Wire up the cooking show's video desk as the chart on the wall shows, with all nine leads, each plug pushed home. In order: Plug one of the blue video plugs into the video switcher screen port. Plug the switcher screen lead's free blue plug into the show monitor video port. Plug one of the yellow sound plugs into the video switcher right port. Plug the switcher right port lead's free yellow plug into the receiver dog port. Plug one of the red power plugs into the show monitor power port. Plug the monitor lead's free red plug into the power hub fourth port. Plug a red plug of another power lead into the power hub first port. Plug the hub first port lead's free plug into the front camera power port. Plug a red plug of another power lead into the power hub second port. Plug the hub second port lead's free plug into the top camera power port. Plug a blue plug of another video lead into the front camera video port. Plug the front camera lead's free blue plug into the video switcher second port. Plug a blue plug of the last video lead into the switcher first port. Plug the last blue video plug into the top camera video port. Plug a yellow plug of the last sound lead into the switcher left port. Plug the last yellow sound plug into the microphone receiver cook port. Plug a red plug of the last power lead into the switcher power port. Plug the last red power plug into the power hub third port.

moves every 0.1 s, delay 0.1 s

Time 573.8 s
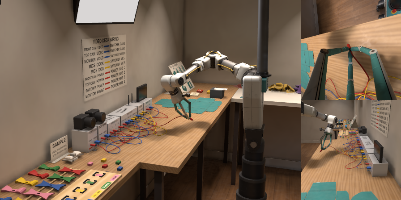C513 R557655823542585531431552449006t500485701i508501699m495501699e600564847

R426493458502441499500e453497462
R426496459505443499500e457499462
R426499460507444499500e461501462
R426501461510445501500e468502467
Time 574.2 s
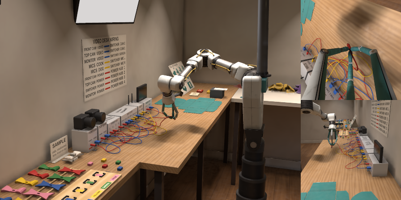C513 R531652812515584551478554419006t500485701i508501699m495501699e584561834

R426503463512445502500e473509472
R426506466514445505500
R426510469516445508500
R426514474517445513500
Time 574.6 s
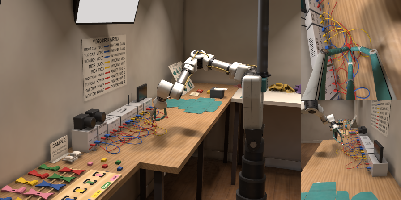C513 R504653800479578560526563427006t500485701i508501699m495501699e574563823

R426519478518446517500e501536510
R433525484517451520500e509561522
R442531490514459521500e517579529
R459532496511471518500e518576524
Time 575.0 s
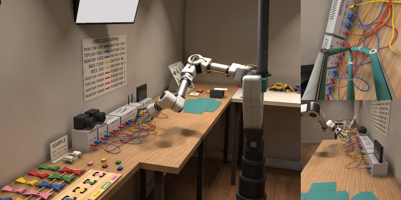C513 R477657792435560547548580464006t500485701i508501699m495501699e572572823

R473528501507482514500e514558514
R487517501e509534507
R495509501
R499503500500498502500
